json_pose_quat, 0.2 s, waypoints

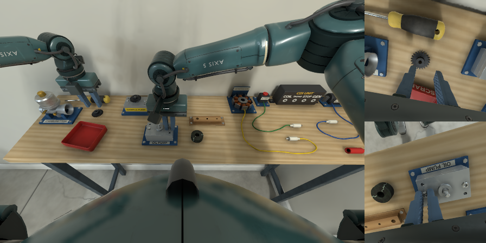R 405 43 956, 0 0 -100, 3 100 0, 10. L 511 341 960, -1 -1 -100, -1 -100 1, 34. Base. Head 0 50. Camera 107 0 1335, 64 0 -77, 0 -100 0
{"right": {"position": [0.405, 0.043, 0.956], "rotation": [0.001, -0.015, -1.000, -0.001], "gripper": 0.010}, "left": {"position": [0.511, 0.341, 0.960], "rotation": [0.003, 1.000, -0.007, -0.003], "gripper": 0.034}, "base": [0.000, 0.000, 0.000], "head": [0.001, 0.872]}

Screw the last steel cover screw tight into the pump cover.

{"right": {"position": [0.404, 0.043, 0.956], "rotation": [0.002, -0.253, -0.967, 0.003], "gripper": 0.000}, "left": {"position": [0.511, 0.341, 0.961]}}
